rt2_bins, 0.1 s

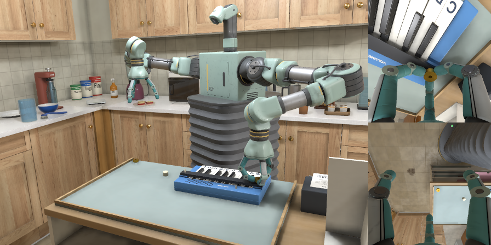R 375 -252 277, 0 0 -100, 0 100 0, 142, tips 0 -82 147, 71 41 147, -71 41 147. L 301 445 61, 0 -1 -100, -100 -2 0, 20, tips 0 19 132, 14 -9 131, -16 -9 132. Base. Camera 1024 1130 505, -53 -82 -23, -83 55 -4

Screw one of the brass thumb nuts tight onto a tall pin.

0 128 128 128 128 128 128 0 128 128 128 128 128 128 128 128 128 128 128 128 128 128 128 246 128 129 128 130 127 129 125 126 130 128 128 128
